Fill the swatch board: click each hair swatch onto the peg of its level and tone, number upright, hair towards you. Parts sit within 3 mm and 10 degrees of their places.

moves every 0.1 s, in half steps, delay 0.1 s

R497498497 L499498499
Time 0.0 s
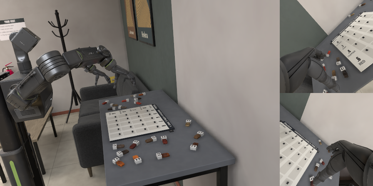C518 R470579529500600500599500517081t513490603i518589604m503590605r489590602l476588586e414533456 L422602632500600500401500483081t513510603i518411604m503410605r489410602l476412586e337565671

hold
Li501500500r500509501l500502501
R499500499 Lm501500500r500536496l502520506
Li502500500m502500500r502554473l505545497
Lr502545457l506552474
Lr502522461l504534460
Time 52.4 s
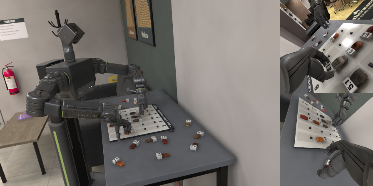C518 R462638500500600501553499585052t512506604i520572605m505571605r491534556l482533550e381572470 L487638568499600500491500600023t513481605i520446606m505446605r492464547l482465543e478593665

R468512373499532501500 L513510369499480499500t501476492
R474516394497528500500 L512514392500482497500
R480518421497522500500 L509518418500486497500
R486518446499514499500 L507518445
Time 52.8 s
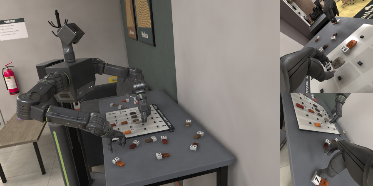C518 R456640477500600501568500573052t512506604i520572605m505571605r491534556l482533550e373573470 L490640544499600500479499598023t512481605i520446606m505445605r492464547l482465543e480594642

R490512468500508500500 L504514469497494497500
R495506486
L500502497499498499500
hold
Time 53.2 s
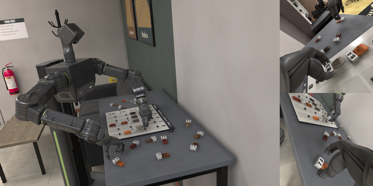C518 R454643470500600501573499568052t512506604i520572605m505571605r491534556l482533550e372574470 L490642537499600500474500597023t512480605i520446606m505445605r492464547l482465543e478596634

hold
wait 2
R500498506 L500498503
R501498507 L500498506
hold
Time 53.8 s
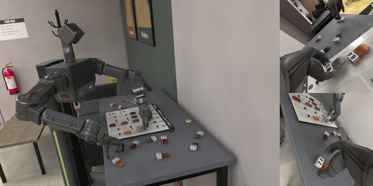C518 R454643470500600501573500568052t512506604i520572605m505571605r491534556l482533550e372574470 L491643536500600500474500597023t512480605i520446606m505445605r492464547l482465543e478596634

R500498506 L500498506
hold
hold
hold
R500506503t500505500i500496500m500496500 L499500501500504500500t503473490i498514495m500512495
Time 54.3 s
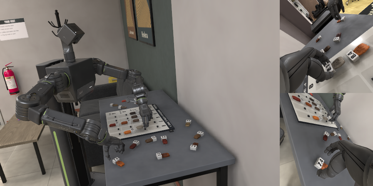C518 R455643470500600500573500568052t512506604i520572605m505571605r491534556l482533550e372574470 L491642537500600500474500597023t512480605i520446606m505445605r492464547l482465543e478596634

R500516503t500506500m500495500 L499504501500508500500t504469488i498516494m500513494
R500524503i500495500m500495500 L499506501500508500500m500514494
R500528503t500505500i500495500m500495500 L500508503500506500500t504469488m499514494
R500524503t500504500i500495500m500495500 L500508503
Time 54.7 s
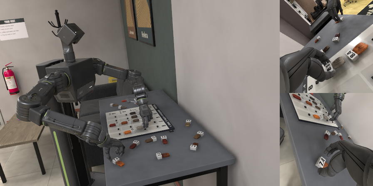C518 R455646470500600501573500568043t512512604i520567606m505566605r491534556l482533550e373575470 L491643537500600500478500597022t512480604i521446605m506445605r492464547l482465543e478596634

R498518504t500504500i500495500m500495500 L500510503
Rt500504500i500494500m500495500 L497514503
Rt500504500i500494500m500495500 L497518503
Rt500504500i500494500m500495500 L497522503
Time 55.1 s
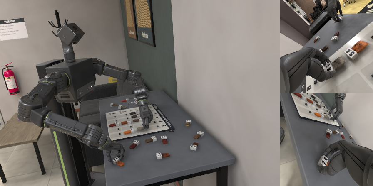C518 R455649470500600501573500568032t512516604i520560606m505560605r491534556l482533550e374576470 L491645537500600500479500598022t512480605i521446605m505445605r492464547l482465543e478597634

Rt500504500i500494500m500495500 L499526501
R500500503t500504500i500494500m500495500 L500530503
Rt501500500i500498500m500499500 L500536503
Rt501512497i499494498m500495498r500500499l501500499
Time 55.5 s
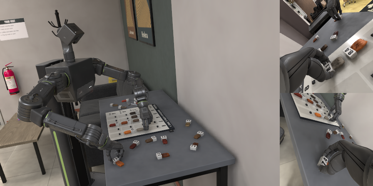C518 R454649471500600500573500568025t512518605i520555606m505556606r491534556l482533550e374576470 L491647537500600499478501598022t511481604i520447605m505446604r492464547l482465543e477598634

R501498499t502524493i498489496m500491496r500500497l501500498
R503490500t503532488i498485494m499487494 L498522504
R503476500t503530489l501500498 L498514504
R501460501t504531488i498484494m499485493r500500498l500500498 L500504506
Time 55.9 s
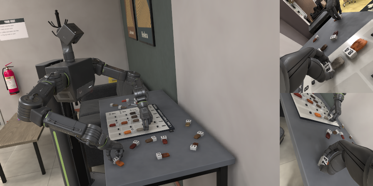C518 R454648471500600500573500568022t512520604i520555605m505555605r491533553l482533548e374576470 L491647536500600499478501598022t511481604i520447605m505447604r492464547l482465543e477598633

R500448500r500500498e485478498 L500498506
R500446503r500500498l500500498 L498494504
R500452503 L498492504
R498468504r500500498l501501498
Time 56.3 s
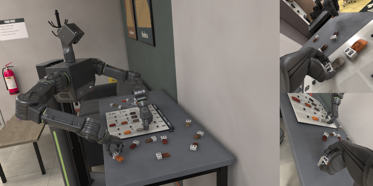C518 R455641470500600500573500568022t512520604i520555605m504555605r492533551l482533546e372574470 L491647537500600500478500598022t511481604i520447605m505446605r492464547l482465543e477598634

R497482503
R497492503
Rr500501498l500501499
hold
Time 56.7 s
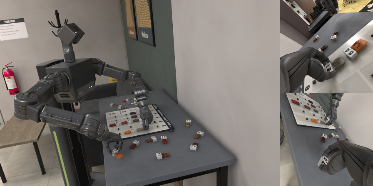C518 R455638470500600501573500568022t512520604i520555605m504555605r492534549l482534544e371572470 L491647537500600500478500598022t511481604i520446605m505446605r492464547l482465543e478598634

Li497516494m499515493
R498498507499504499500t504528490i497485495m500487495r500501499l500501499 Lt502483496i498508498m500508497
R499498514499510499500t503527491 L498500504t500501500i501500500m500501500
R502498526499518501500t503526491i498486495m500488495r500501499 Li501499500m500499500
R505498536500526500500t503525492i499486496 L498502504t500501500i500499500m500498500
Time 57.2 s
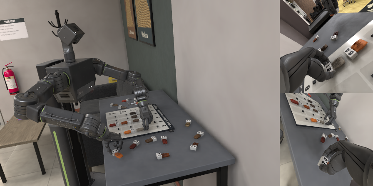C518 R455638471500600500574500567022t512520604i519555605m505555605r492535548l482535543e370572470 L491646537500600500479500598024t511482605i520446606m506445605r492464547l482465543e478598634

R508498547500534500500t503524492i499487496m500489496r500501499 L498496504t500501500i500498500m500498500
R510498559500544500500 L499482501t500502500i500498500m500498500
R510498567500550500500 L497470511t501507500i500490500m500491500r500500502l500500501e508480506
R511498571500552500500t502523493 L492464527t501511500i499486500m500487500r500501503l500502504
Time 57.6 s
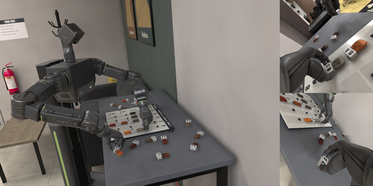C518 R456638477499600500585501552022t513520604i520555606m505555605r492536547l482536543e367572470 L491646537500600500478500598028t511483605i521443606m505442605r492464547l482465543e478598634

R511498574501554499500 L486466550500502500500t501509500i499487500m500488500r500502506l500501503
R512496576500554497500 L481470574
R512496576500556497500 L476476601500504500500r500500503l501501503
R512496573500556497500 L469484626500506500500r500500503
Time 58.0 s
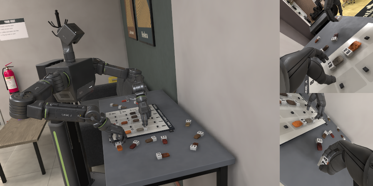C518 R458638489499600500597501524022t512520604i520555606m505555605r492536547l482536543e366572470 L489640543500600500479500598051t512493605i520429606m505429605r492466552l482466546e480595641

R514498571500556497500 L465490646r500500502
R515496570500556497500 L462494654501506501500t500499500l500500502
R515496570500556497500 L462498657501506501500r500500501e463480650
R512496570500556497500e585504507 L460500655501506501500e452470649
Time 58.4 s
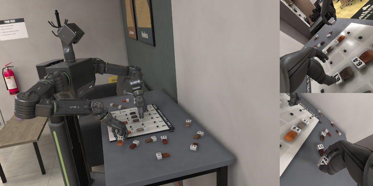C518 R460638501499600500600501492022t512520604i520555606m505555605r492536547l482536543e373572470 L484638565501600499482501598053t512494605i520428606m505429605r492466555l482467549e478594663

R512498570500556497500 L460500655501506501500e438466646
R512498570501556499500 L460500655501506501500
R512498573500554500500e613506526 L460500655501506501500
R514498574501554501500 L460500655501506501500
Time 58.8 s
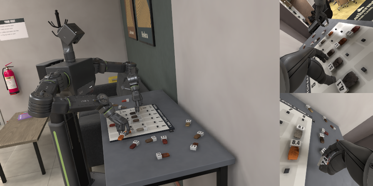C518 R463638512500600500592500461022t512520604i520555606m505555605r492536547l482536543e387573471 L478638591501600499485501599052t512493605i520428606m505429605r492466555l482467550e468589688

R512500576500554500500 L460500655501506501500
R511500571500556500500e665370595 L460500655501506501500
R511496563497556500500e657356622 L460500655501506501500
R510494559497558500500e631382632 L460500655501506501500
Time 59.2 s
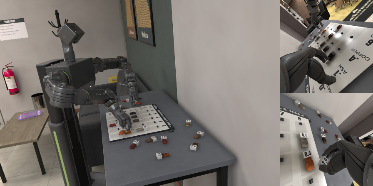C518 R465639526500600502576501435022t512520604i520554606m505555605r492536547l482536543e411565480 L472638617501600500488500599052t512493605i520428606m505429605r492466555l482467550e449579710

R510496561497558500500e609420631 L462500654501506501500
R510498564497556500500e590444629 L462500654
R511502563500554500500e574464620 L462504648500504500500
R510506561500550500500e559480609 L465508640500504500500e386452515
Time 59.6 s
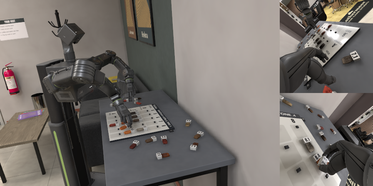C518 R467638536500600500550500414022t512520604i520554606m505555605r492536547l482536543e431549502 L466638643500600500492500600052t512493605i520428606m505429605r492466555l482467550e426566721

R507512556500544500500e547488596 L470512625500504500500
R506516548500538500500e537496585 L474518605500504500500
R505518536500528500500e527498568 L479520581
R503516524500520500500e518500549 L483518556501502501500
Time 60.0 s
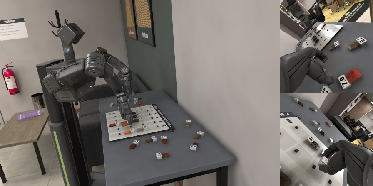C518 R469640546500600499526499403022t512520604i520554606m505555605r492536547l482536543e440546519 L461640664500600499494501600052t512493605i520428606m505429605r492466555l482467550e409560723

R501512513e511500533 L489514532
R498506504503506500500e505500517
Re501496507 L496502504
R497500500
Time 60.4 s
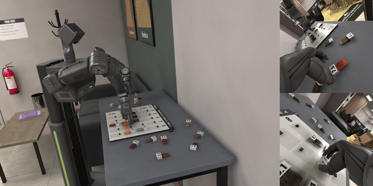C518 R470642549500600499517499401022t512520604i520554606m505555605r492536547l482536543e442546525 L459643672500600500495500600052t512493605i520428606m505429605r492466555l482467550e405559723

hold
hold
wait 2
R496498496
R496500493 L496498496
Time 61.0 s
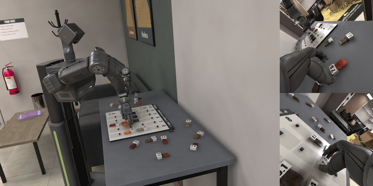C518 R470642549500600500516500401022t512520604i520554606m505555605r492536547l482536543e442546526 L459643672500600500495500600052t512493605i520428606m505429605r492466555l482467550e405559723

hold
R497500497
hold
L499500499
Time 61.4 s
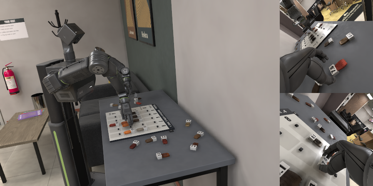C518 R470643549500600500516500401022t512520604i520554606m505555605r492536547l482536543e442545525 L459643672500600500495500600052t512493605i520428606m505429605r492466555l482467550e405559723

hold
Rt502526491i498487495m500488495 Lt500498500i500501500m500502500
Rt503530488i498484494m500486493 L499506499t500496500i500504500m500505500
R499502499499498499500t503531488 L499516499t500496500m500505500
R499504499t504531488 L497524500t500496500i500504500m500505500
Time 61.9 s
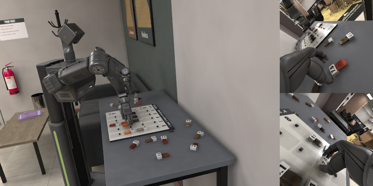C518 R470643549500600500516500401022t512520604i520554605m506555605r492536547l482536543e442546525 L459644672500600500495500600047t512491605i520430606m505432605r492466555l482467550e406559723

R499506499 L497526500t500496500i500505500m500505500
R497508500 L497524500t500496500i500505500m500505500
R496510498 L497518497t500496500i500505500m500505500
R496514498 L499510499t500496500i500506500m500505500
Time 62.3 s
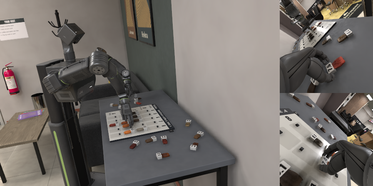C518 R470644549500600500517500401022t512520604i521554605m506555605r492536547l482536543e443546526 L459648672500600500495500600037t513486605i520436606m505438605r492466555l482467550e408561723

R496518498 Lt500496500i500506500m500505500
R497522500 Lt500496500i500506500m500505500
R499526499 Lt500495500i500507500m500505500
R497528500 Lt500495500i500507500m500505500
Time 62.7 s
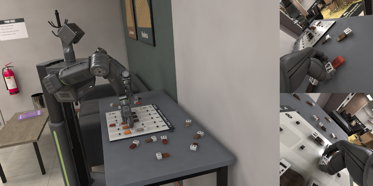C518 R470647549501600499517499401022t512520604i521554605m506555605r492536547l482536543e443548526 L459649672500600500495500600027t513482605i520443606m505443606r492466555l482467550e409561723

R497532500t506531488 L499500499t500496499i500503499m500502499
R499532499t504530488 Lt501483496i499508497m500507497r500500498l500500499
R499530499 Lt503472490i498512495m499512494l501500498
R499520499 L502490496t504468487i498515494m499514493r500500497
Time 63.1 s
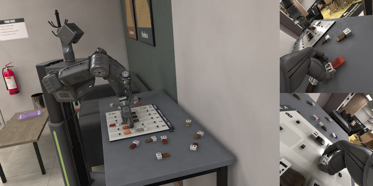C518 R470648549501600499517499401022t511520604i521554605m506555603r492536547l482536543e444550526 L459650672500600500495500600024t512481605i520445605m506445605r492466554l482467550e409561723

R499512499 L502476496t504469488l501500498
R497502500 L500460497t504469488i498517494m499515493r500500498l501500498
R497496500 L500448497r500500498
R497492500 L499448499r500500498l500500498
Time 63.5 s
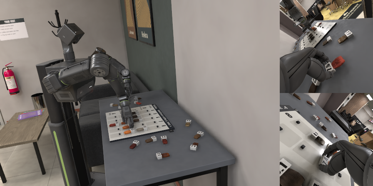C518 R470647549501600500517499401022t511520604i521554605m506555604r492536547l482536543e444549526 L459646672500600500495500600022t512480604i521445605m505445605r492466552l483467547e407560723

R497490500 L499454499
L497468500r500500498l500500498
hold
hold
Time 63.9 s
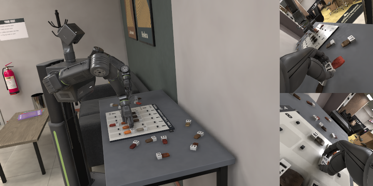C518 R470646549500600500517500401022t511520604i521554605m506555604r492536547l482536543e443549526 L459639672500600500495500600022t512480604i521445605m504445605r492466550l482467545e403558722

Lr500499498l500499499
hold
hold
R497498500t502518495i498491497m499491497 L504498483
R497502500t500502500i500499500m500499500 L510498466t504472490i497515495m500514495r499499499l500499499
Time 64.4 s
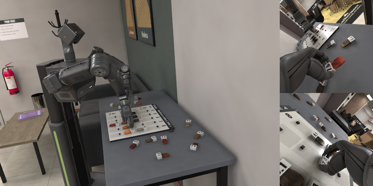C518 R470646549500600500517499401022t511520604i521554605m506555605r492536547l482536543e443549526 L459638672500600500495500600022t512480604i521445605m504445605r492465548l482466544e403558722

Rt500499500i500501500m500501500 L520498441499498499500t504473490m500513495
R499500499t500499500i500501500m500501500 L528500421t503474491i497514495m500512495
R499490499t500498500i500502500m500502500 L535500393500496500500t503475492r500499499
R499478496t500498500i500502500m500502500 L537498369500496500500i497514496
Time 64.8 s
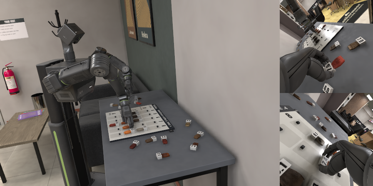C518 R470646549500600500517499401026t511518604i521556606m507557605r492536547l482536543e444549526 L463638662500600500494500600022t513480604i520445605m505445605r491465547l482465543e409559722

R504468483t501493500i500509500m500508500r500499502l500499501 L535498352499494499500t503476492i498513496m500511495r500499500
R512464465t501490500i499513500m499513500r500498505l500498504 L530498340499494499500
R523466442t501491500i499513500r500500504l500499503 L522496334
R532472419r500499503l500499505e474478453 L515496329499494499500
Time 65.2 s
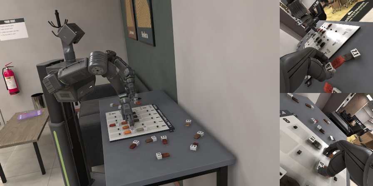C518 R471642546500600500517500401044t512510604i520567606m506567605r492534550l482534545e442546523 L469639638499600500491500600023t513480604i520445606m505446605r491464547l482465543e429568720

R545480394r500500502e470484446 L508496328
R554486375500498500500 L500496327499494496500e638578393
R559490363r500500502l501499502 L491496327499494496500t501476493m500510496
R559494357l500500501 L484498328500494497500
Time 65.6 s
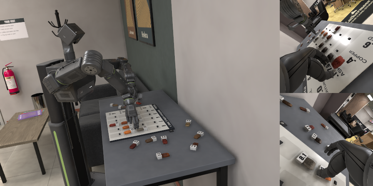C518 R479638528500600500518500402052t512507604i520572606m506571605r492534553l482533549e437543514 L470638609499600500489500599023t513480605i520445606m505446605r491464547l482465543e453582707

R559498357500498500500r500500502e471534432 L474498329499494499500
R560500356l500500501e471548432 L464498330499494499500
R560500356499498499500r500500502e473562435 L454498334499494499500
R559502357e476570444 L447500338499494499500
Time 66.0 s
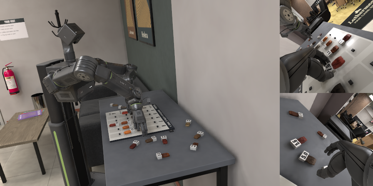C518 R490638504499600501519501402052t512507604i520572606m506571605r492534555l482533550e431547503 L466638581499600500486500599023t512481605i520446606m506446605r491464547l482465543e471594682

R556506362e482580454 L442504350
R551510372e493578471 L440510366499496499500
R542516392e501574486 L444516388
R534520412499498499500e504566496 L453520413499496499500
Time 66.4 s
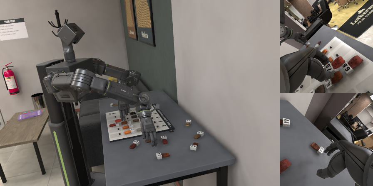C518 R500639482499600501519501402052t512507604i520572606m506571605r492534556l482533550e428559495 L457639556500600500483500599023t512481605i520446606m506446605r491464547l482465543e477601653

R524520440e507556502 L465518440
R516516461e512540508 L475516463
R508510482 L484510482
hold
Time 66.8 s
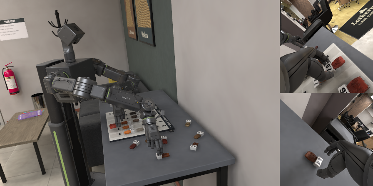C518 R504643471500600501520501402052t512507604i520572606m506571605r492534556l482533551e428568494 L452642545500600500481500598023t512481605i520446606m506446605r491464547l482465543e475605639

L497502500
Lt503476492i498512496
hold
hold
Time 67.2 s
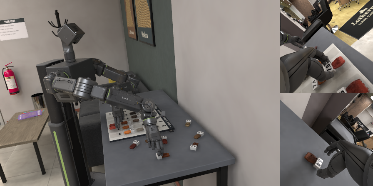C518 R504643470500600500520500402052t512507604i520572606m506571605r492534556l482533551e429568494 L451643545500600500481500598023t512481605i520445606m506446605r491464547l482465543e474606638

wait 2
R500498506 L500498506
hold
R500498506 L500498506
hold
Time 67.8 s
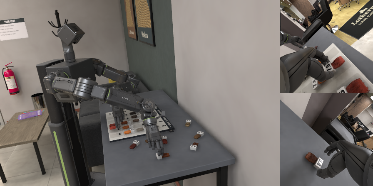C518 R504643471500600500520500402052t512507604i520572606m506571605r492534556l482533551e429568494 L451643545500600500481500598023t512480605i519445606m506446605r491464547l482465543e474606638

hold
hold
R497506503t500505500i500497499m500496500 L499502501t504473490i498514495m499512495
R497516503t500506500i500496499m500495500 L499504501501502499500t504469488i498516494m499514494
R499524501t500506500i500496500m500495500 L499506501t504468487
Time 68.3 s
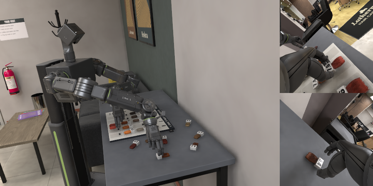C518 R504643471500600500520500402051t512507604i520571605m506571605r492534556l482533551e429569495 L451643545500600500481501598022t513480605i519445606m505446605r491464547l482465543e474606638

R499526501t500505500i500495500m500495500 L499506501i498517494
R499524501t500504500i500495500m500495500e505530506 L500508503
R497518503t500504500i500495500m500495500e501530501 L500512503
Rt500504500i500495500m500495500 L500514503
